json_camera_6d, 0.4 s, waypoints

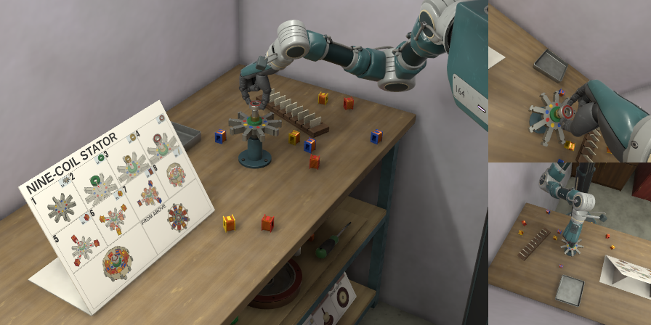R 28 -155 1823, 2 83 56, -79 -33 52, 18, tips 15 24 124, 15 68 125, 7 45 63, -10 42 56, -22 42 51. Base. Camera 1858, -1 -83 -55
{"arm": {"position": [0.028, -0.155, 1.823], "rotation": [-0.610, 0.454, -0.649, -0.792, -0.327, 0.516], "gripper": 0.018, "thumb": [0.015, 0.024, 0.124], "index": [0.015, 0.068, 0.125], "middle": [0.007, 0.045, 0.063], "ring": [-0.010, 0.042, 0.056], "little": [-0.022, 0.042, 0.051]}, "base": [0.000, 0.000, 0.000]}

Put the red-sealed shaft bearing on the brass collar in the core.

{"arm": {"position": [0.027, -0.154, 1.824], "rotation": [-0.610, 0.454, -0.649, -0.792, -0.327, 0.516], "gripper": 0.002, "thumb": [0.016, 0.035, 0.121], "index": [0.016, 0.056, 0.122], "middle": [0.007, 0.045, 0.063], "ring": [-0.010, 0.042, 0.056], "little": [-0.022, 0.042, 0.050]}, "base": [0.000, 0.000, 0.000]}
